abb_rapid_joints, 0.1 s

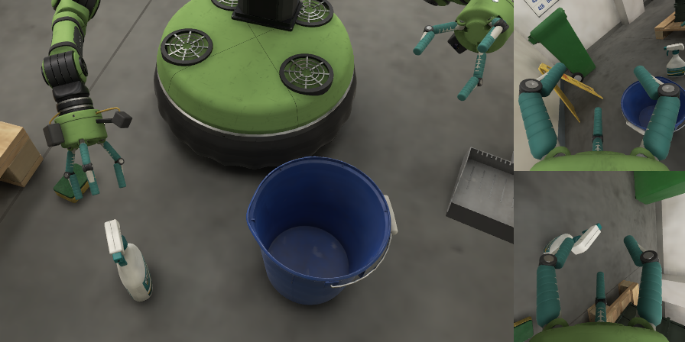R joints 25 32 -31 99 -135 48 -96, 603 -123 337, 67 48 -56, 45 33 83, 81. L joints -36 35 69 129 112 -53 138, 371 415 592, 93 -37 -7, -37 -93 -7, 102. Torso joints 192. Camera 946 279 1083, -53 -15 -84, -29 96 1
T_ROB_R: MoveAbsJ [24.9,32.1,-30.6,98.7,-134.9,47.7,-95.8], vmax, fine, tool0;
T_ROB_R: g_MoveTo 81.0;
T_ROB_L: MoveAbsJ [-36.0,34.9,68.6,129.1,112.1,-53.4,137.7], vmax, fine, tool0;
T_ROB_L: g_MoveTo 102.0;
Set_torso [192.2];

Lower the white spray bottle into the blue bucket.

T_ROB_R: MoveAbsJ [24.9,32.0,-30.4,98.8,-135.0,47.8,-95.8], vmax, fine, tool0;
T_ROB_L: MoveAbsJ [-36.0,34.8,68.5,129.1,112.1,-53.4,137.6], vmax, fine, tool0;
Set_torso [166.6];
